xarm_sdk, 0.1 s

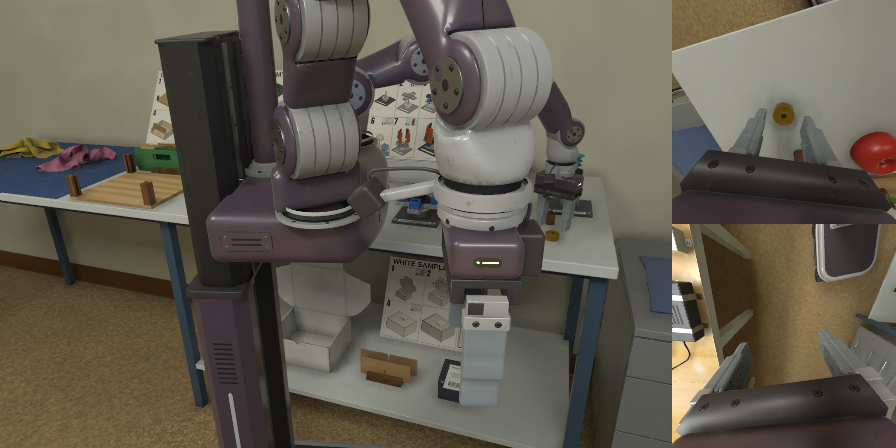R 238 -500 280, 0 0 -100, 0 100 0, 94. L 538 329 44, 0 0 -100, -77 64 0, 49. Base. Camera 181 -876 557, -13 91 -39, 99 12 -5
right.set_servo_cartesian([237.7, -500.1, 280.1, 179.9, -0.1, -180.0])
right.set_gripper_position(850)
left.set_servo_cartesian([538.2, 328.9, 43.5, 180.0, -0.3, -129.9])
left.set_gripper_position(445)
base.move(0.0, 0.0, 0.0)

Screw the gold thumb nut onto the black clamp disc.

right.set_servo_cartesian([237.6, -500.0, 280.1, 179.9, -0.1, -180.0])
left.set_servo_cartesian([538.4, 330.1, 21.6, 180.1, 0.1, -129.9])
base.move(-0.1, -0.1, 0.0)
